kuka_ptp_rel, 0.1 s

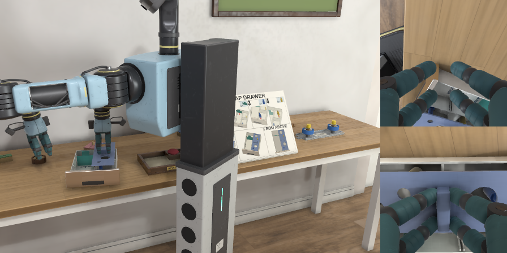R joints 81 18 -101 103 78 -78 -49, 384 -1 95, 0 0 -100, -71 71 0, 7, tips 19 -12 130, 19 11 131, -19 11 131, -19 -12 131. L joints 87 66 -98 112 -87 76 27, 426 241 150, -5 -16 -99, 95 -32 1, 14, tips 18 15 131, 19 -16 131, -19 -15 131, -19 15 131. Torso joints 654. Base. Camera -706 956 669, 55 -78 -32, -81 -58 2

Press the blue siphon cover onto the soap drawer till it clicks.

R: PTP_REL {A1 -0.16, A2 0.22, A3 -0.18, A4 0.31, A5 -0.28, A6 0.15, A7 0.17}
R: GRIP(0.0)
L: GRIP(14.4)
